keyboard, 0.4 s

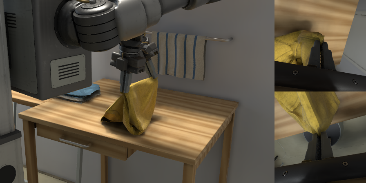R -34 350 1119, -10 99 7, 82 12 -55, 6. L 70 350 1297, 42 90 -13, 75 -42 -51, 4. Base. Camera 524, 1 31 95, 100 -3 0

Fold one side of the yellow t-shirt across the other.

R> d5 f3 s2 L> d5 f3 s2 x3
